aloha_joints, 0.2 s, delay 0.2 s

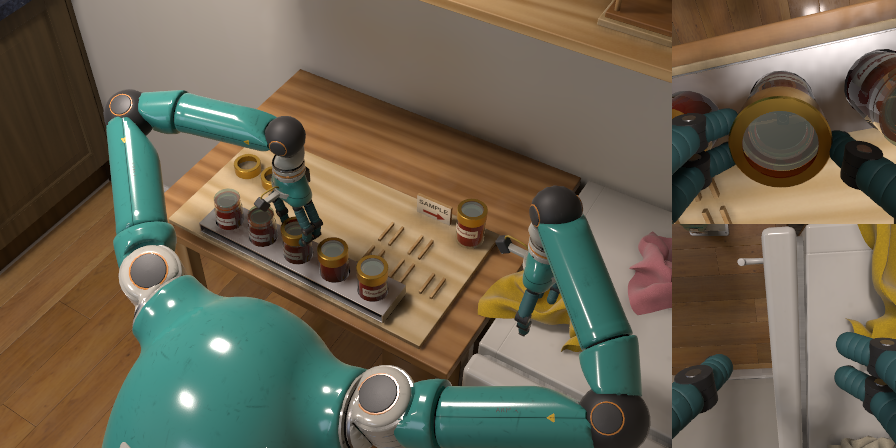R joints 132 103 -68 116 121 -111 49, 379 -336 213, 0 0 -100, 100 0 0, 63, tips 0 -41 146, 12 40 146, -12 40 147. L joints 135 78 -82 126 -65 89 152, 394 165 113, 0 0 -100, 26 97 0, 51, tips 0 33 145, 12 -35 146, -12 -34 146. Torso joints 364. Base. Camera -513 -597 1383, 55 40 -73, 56 -83 -4
[2.353, 1.364, -1.426, 2.200, -1.139, 1.547, 2.650, 0.40, 0.000, 0.033, 0.145, 0.012, -0.035, 0.146, -0.012, -0.034, 0.146, 2.306, 1.796, -1.180, 2.017, 2.115, -1.944, 0.863, 0.50, 0.000, -0.041, 0.146, 0.012, 0.040, 0.146, -0.012, 0.040, 0.147, 0.364, 0.000, 0.000, 0.000]

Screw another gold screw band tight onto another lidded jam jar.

[2.343, 1.363, -1.427, 2.206, -1.150, 1.539, 2.653, 0.28, 0.000, 0.001, 0.133, 0.012, -0.007, 0.139, -0.012, -0.006, 0.138, 2.306, 1.795, -1.180, 2.016, 2.115, -1.945, 0.863, 0.50, 0.000, -0.041, 0.146, 0.012, 0.040, 0.146, -0.012, 0.040, 0.147, 0.363, 0.000, 0.000, 0.000]
